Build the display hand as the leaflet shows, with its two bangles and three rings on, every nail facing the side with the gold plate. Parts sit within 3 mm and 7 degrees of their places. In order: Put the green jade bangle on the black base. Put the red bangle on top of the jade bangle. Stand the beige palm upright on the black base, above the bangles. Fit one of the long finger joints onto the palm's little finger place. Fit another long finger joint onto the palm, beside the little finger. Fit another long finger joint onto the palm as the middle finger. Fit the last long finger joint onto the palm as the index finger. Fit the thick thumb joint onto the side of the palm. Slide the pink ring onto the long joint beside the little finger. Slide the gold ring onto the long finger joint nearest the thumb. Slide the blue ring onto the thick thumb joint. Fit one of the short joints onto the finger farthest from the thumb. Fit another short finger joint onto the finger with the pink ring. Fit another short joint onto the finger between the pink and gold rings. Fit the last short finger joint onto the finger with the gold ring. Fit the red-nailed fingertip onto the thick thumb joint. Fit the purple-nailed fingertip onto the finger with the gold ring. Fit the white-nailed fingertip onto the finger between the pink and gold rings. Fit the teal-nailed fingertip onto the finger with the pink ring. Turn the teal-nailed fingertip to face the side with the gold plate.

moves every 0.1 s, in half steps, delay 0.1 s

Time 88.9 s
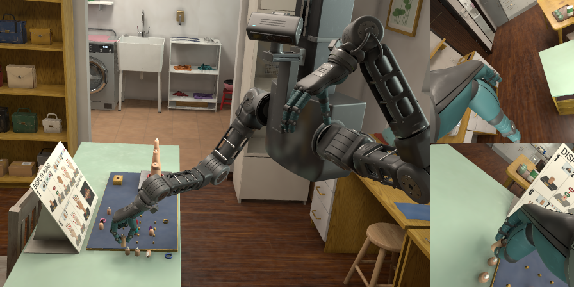C521 R438724607498600500400498492011t515533624i523560625m506558625r490541558e514690686 L559579499501600500589500545096t515512623i521394624m504394625r487393622e630603492

R509440602503500499500t501508497i500496499m500496498e506488584
R509444605503500499500t501508498r500501498
R510448608503500499500
R509450610503500499500t500509498i499495499
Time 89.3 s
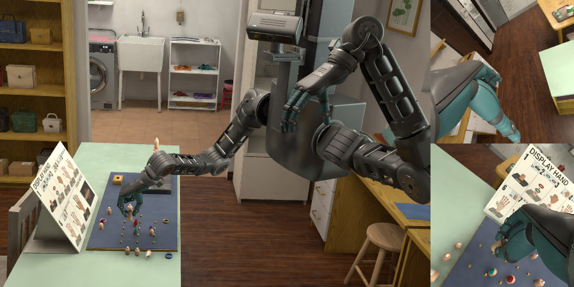C521 R439711629498600502400498491010t515534624i524560625m506558625r490543556e516687705 L559579499501600500589500545096t515512623i521394624m504394625r487393622e630603492

R509452610504500500500
R509454610506502499500t500507498i499496499
R510456611t501506498i499497499m500497499
R510458611503500499500t501504499i499498499r500500501
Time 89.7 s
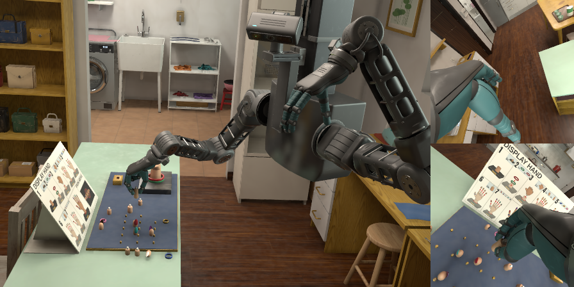C521 R441700656498600504400498492010t514534624i524559625m506558625r490543556e522681723 L559579499500600500589500545096t515512623i521394624m504394625r487393622e630603492

R510460611503500499500t500503499m500498499r500499502
R512462612504500500500r500499503
R512464612504500500500t500504499
R511466613t500506498
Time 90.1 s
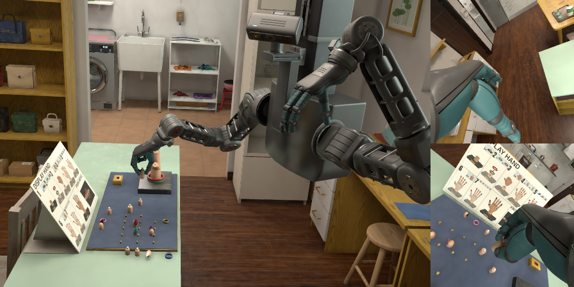C521 R443692677497600506400498492011t514533624i524560625m506558625r490542558e533674737 L559579499500600500589500545096t515512623i521394624m504394625r487393622e630603492

R511468613503502499500t501508498i500497499m500497499
R513470615504502500500r500501499
R513472617t501508498i499496499m500496499r500501498
R511478618503500499500
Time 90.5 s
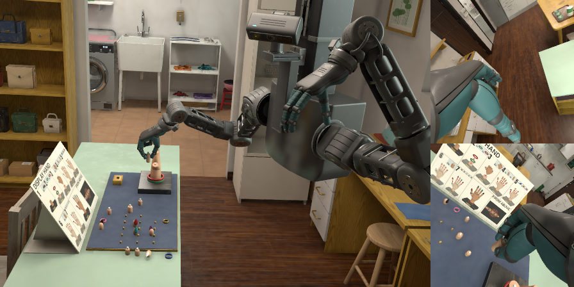C521 R446685702497600508400498492010t515534624i524560625m506559625r490542558e546672741 L559579499500600500589500545096t515512623i521394624m504394625r487393622e630603492

R512484616503500499500t500507498m500496498r500500498
R511496609t500506498r500500499
R509508598503502499500t500505499i500497499
R507520568m500497499r500500501
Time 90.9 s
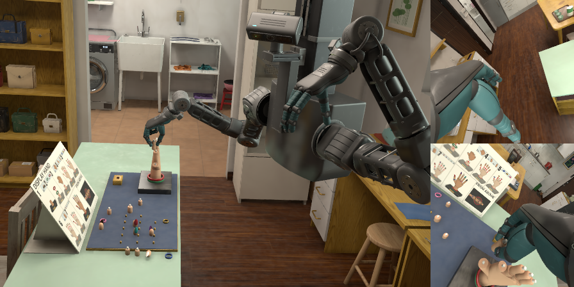C521 R448683729497600509400498492010t514533624i524559625m506558625r490543556e555672741 L559579499501600500589500545096t515512623i521394624m504394625r487393622e630603492

R503524537
R500518514t500505499i499498500m500498500r500500502
R501508503503500499500t500503499i499499500r500499502
Rm500498499r500499502
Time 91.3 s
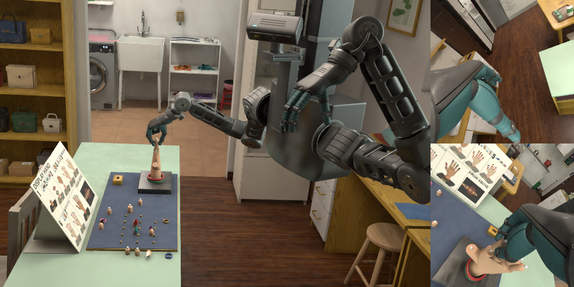C521 R449687734497599510400498493011t514533624i524560626m506559625r490543558e557673740 L559579499501600500589500545096t515512623i521394624m504394625r487393622e630603492

Rr500499502
Rt500502499m500499499r500499502
Rr500499502
R498498499t501504499
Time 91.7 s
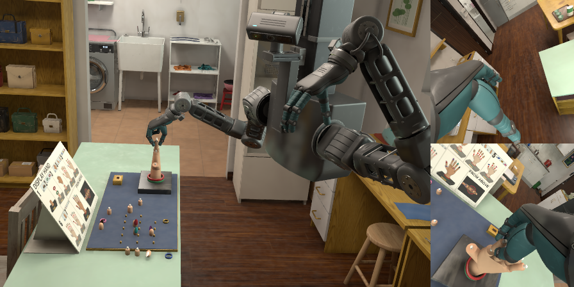C521 R449687734498599511400498493012t514532624i524560626m506559625r490541560e557673741 L559579499501600500589499545096t515512623i521394624m504394625r487393622e630603492

R499498497t501505499m500498499
Rt501506499i500498499m500497499r500501499
Ri500497499r500501498
hold
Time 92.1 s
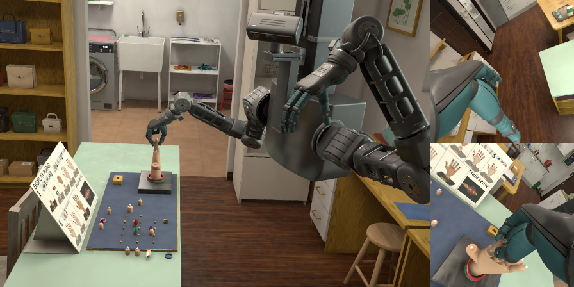C521 R449687734498599511400498493011t515533624i524560625m506558625r490541561e557673741 L559579499501600500589499545096t515512623i521394624m504394625r487393622e630603492

hold
R499502502498500503500t500504499i499498499m500498499
R501502503498500506500t500503499
R501504503r500500501
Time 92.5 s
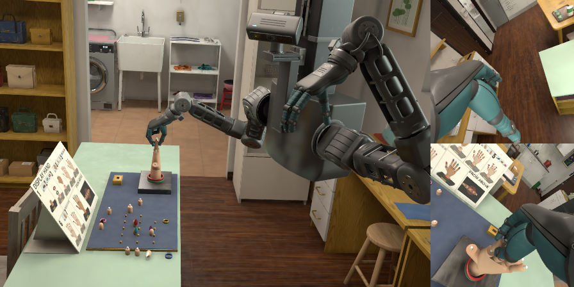C521 R449687734496599510400497493011t515533624i524560625m506558625r490542559e558674740 L559579499501600500589500545096t515512623i521394624m504394625r487393622e630603492

R500506500t500504499
R500508500t500505499
R500510500t500506499
R501512503m500497499r500500499
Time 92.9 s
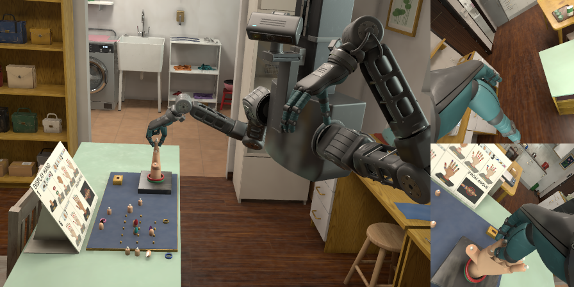C521 R449688734495599510400496493011t514533624i524560625m506558625r490542560e558674739 L559579499501600500589500545096t515512623i521394624m504394625r487393622e630603492

R501510503
R499510502t501504499
R500508500m500498499
R500504500t500503499r500500501
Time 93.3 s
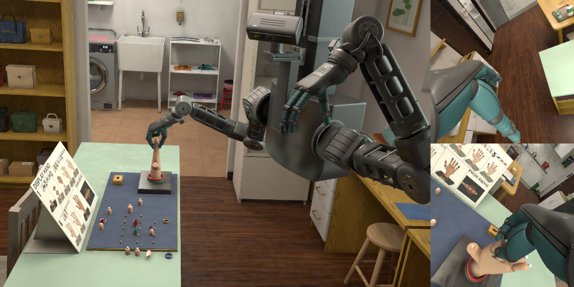C521 R449691735495599510400496493011t515533624i524560625m506558625r490542559e559675739 L559579499501600500589499545096t515512623i521394624m504394625r487393622e630603492

hold
Ri500498500
hold
Rt500504499
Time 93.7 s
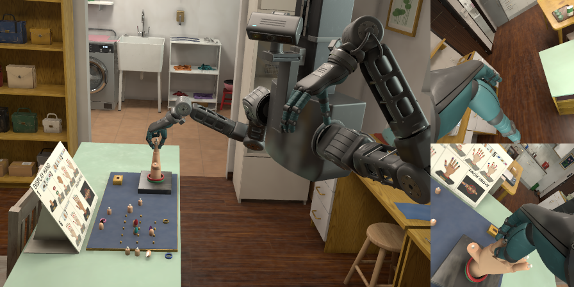C521 R449691735495599510400496493011t515533624i524560625m506558625r490542560e559675739 L559579499501600500589500545096t515512623i521394624m504394625r487393622e630603492

Rt500501500i500499500m500499500
R500500500t500499500i500501500m500501500
R500498500t500496500i500503500m500503500
R500496500t500495500i500505500m500505500
R501488498t500490500i499510500m500512500r500499503
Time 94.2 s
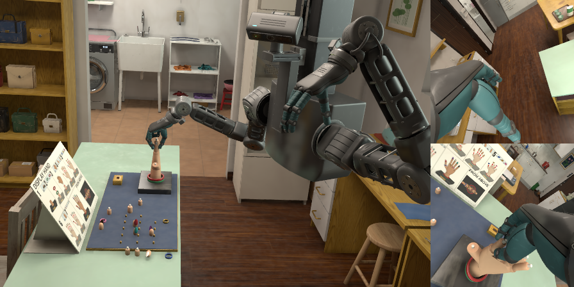C521 R449690735495599510400496493020t514529624i524564626m506563625r490542560e559674739 L559579499501600500589499545096t515512623i521394624m504394625r487393622e630603492

R500480496t500493500m500510500r500499504
R495468482m500506500r500499504
R489464465498500499500r500500503
R480484435497498498500r500500502e465490511
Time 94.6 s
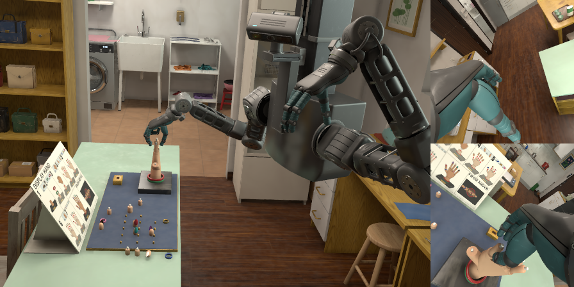C521 R447684729495599509400496493033t514523624i523571626m506571625r490540565e556673740 L559579499501600500589499545096t515512623i521394624m504394625r487393622e630603492

R471510411
R469532400496500500500
R468546401t501500500
R467556406496500500500
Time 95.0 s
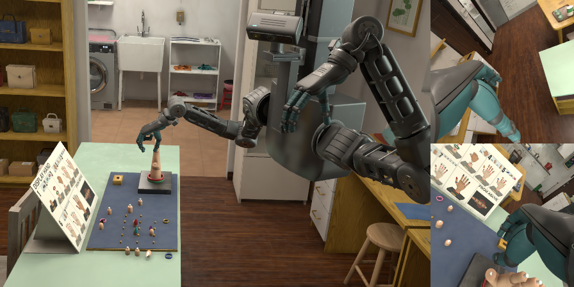C521 R441690710496600507400497492034t515523624i523571626m506571625r490540566e547674740 L559579499501600500589499545096t515512623i521394624m504394625r487393622e630603492

R470564410494498498500
R470568412493498500500
R471574418493500500500
R474580422
